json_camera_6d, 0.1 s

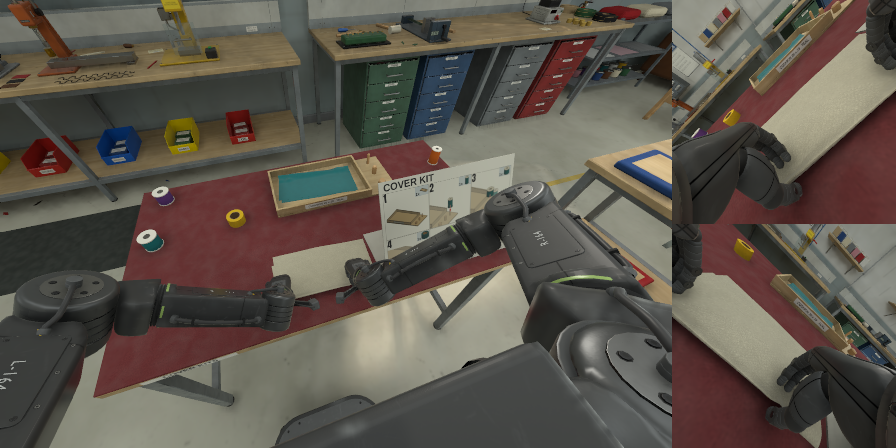R 47 165 728, -1 61 79, -25 -77 59, 28, tips 12 19 105, 18 59 105, 3 59 105, -11 60 103, -23 61 92. L -134 201 699, -1 61 79, 25 77 -59, 27, tips 12 -19 104, 17 -59 105, 3 -59 106, -11 -59 102, -23 -62 92. Base. Head -18 50. Camera 678, 0 -64 -77
{"right": {"position": [0.047, 0.165, 0.728], "rotation": [-0.967, 0.197, -0.162, -0.255, -0.765, 0.591], "gripper": 0.028, "thumb": [0.012, 0.019, 0.105], "index": [0.018, 0.059, 0.105], "middle": [0.003, 0.059, 0.105], "ring": [-0.011, 0.060, 0.103], "little": [-0.023, 0.061, 0.092]}, "left": {"position": [-0.134, 0.201, 0.699], "rotation": [0.969, -0.188, 0.161, 0.247, 0.767, -0.592], "gripper": 0.027, "thumb": [0.012, -0.019, 0.104], "index": [0.017, -0.059, 0.105], "middle": [0.003, -0.059, 0.106], "ring": [-0.011, -0.059, 0.102], "little": [-0.023, -0.062, 0.092]}, "base": [0.000, 0.000, 0.000], "head": [-0.313, 0.872]}

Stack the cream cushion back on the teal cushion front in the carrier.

{"right": {"position": [0.047, 0.168, 0.732], "rotation": [-0.967, 0.197, -0.162, -0.255, -0.765, 0.591], "gripper": 0.027, "thumb": [0.012, 0.019, 0.105], "index": [0.018, 0.059, 0.105], "middle": [0.003, 0.059, 0.105], "ring": [-0.011, 0.060, 0.102], "little": [-0.023, 0.061, 0.092]}, "left": {"position": [-0.135, 0.206, 0.703], "rotation": [0.969, -0.188, 0.161, 0.247, 0.766, -0.593], "gripper": 0.027, "thumb": [0.012, -0.019, 0.104], "index": [0.017, -0.059, 0.105], "middle": [0.003, -0.059, 0.106], "ring": [-0.011, -0.060, 0.102], "little": [-0.023, -0.061, 0.092]}, "base": [0.000, 0.000, 0.000], "head": [-0.311, 0.873]}
